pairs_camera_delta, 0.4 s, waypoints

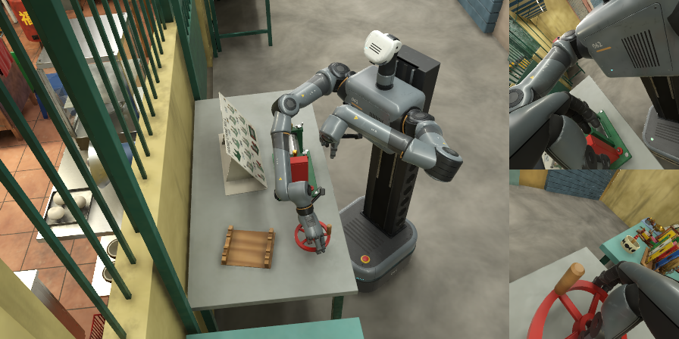R 235 273 1741, 9 64 76, 32 71 -63, 79, tips 17 -1 125, 28 96 126, 6 94 125, -13 41 58. L 285 -75 1671, 8 68 73, 2 73 -68, 42, tips 17 -17 123, 26 -76 125, 6 -77 124, -13 -40 67. Base. Camera 1547, -9 -68 -73

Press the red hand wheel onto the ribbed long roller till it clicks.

R: position x=-61 y=-69 z=-39 rotation rx=-1.8 ry=-1.6 rz=+0.0 grip=-15 thumb thumb_x=+1 thumb_y=+30 thumb_z=+1 index index_x=-1 index_y=-12 index_z=+2 middle middle_x=+0 middle_y=-21 middle_z=-2 ring ring_x=+0 ring_y=+0 ring_z=-1 | L: position x=+0 y=+0 z=+0 thumb thumb_x=+0 thumb_y=+0 thumb_z=+0 index index_x=+0 index_y=+0 index_z=+0 middle middle_x=+0 middle_y=+0 middle_z=+0 ring ring_x=+0 ring_y=+0 ring_z=+0 | base forward=+0 left=+0 turn_left=+0.0
